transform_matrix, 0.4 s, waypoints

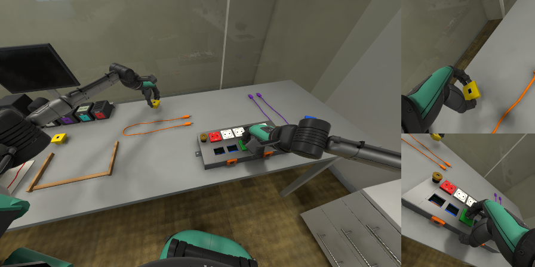R 446 -86 868, 4 5 -100, 92 38 5, 47, tips 15 15 125, 23 77 125, 6 75 124, -10 40 65, -22 40 59. L 660 382 863, -1 0 -100, -100 -1 1, 40, tips 14 -19 124, 24 -74 125, 6 -74 125, -10 -42 55, -22 -42 50. Base. Head 12 40. Camera 145 18 1264, 64 16 -75, 20 -98 -3
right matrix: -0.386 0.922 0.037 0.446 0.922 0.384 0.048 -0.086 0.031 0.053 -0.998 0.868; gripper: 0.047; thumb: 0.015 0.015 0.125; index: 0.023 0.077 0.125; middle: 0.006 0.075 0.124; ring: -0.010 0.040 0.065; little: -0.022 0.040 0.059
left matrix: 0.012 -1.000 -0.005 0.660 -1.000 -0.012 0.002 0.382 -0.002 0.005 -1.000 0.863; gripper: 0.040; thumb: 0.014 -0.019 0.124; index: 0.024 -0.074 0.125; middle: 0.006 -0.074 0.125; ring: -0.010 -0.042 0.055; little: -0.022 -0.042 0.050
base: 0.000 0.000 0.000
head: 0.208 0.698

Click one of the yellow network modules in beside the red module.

right matrix: -0.382 0.924 -0.022 0.443 0.924 0.383 0.022 -0.089 0.029 -0.012 -1.000 0.845; gripper: 0.055; index: 0.024 0.083 0.127; middle: 0.007 0.087 0.128; little: -0.021 0.039 0.059
left matrix: 0.012 -1.000 -0.008 0.664 -1.000 -0.012 0.002 0.382 -0.002 0.008 -1.000 0.861; gripper: 0.023; thumb: 0.022 -0.074 0.096; index: 0.020 -0.045 0.115; middle: 0.005 -0.046 0.113; ring: -0.010 -0.043 0.056; little: -0.021 -0.042 0.051
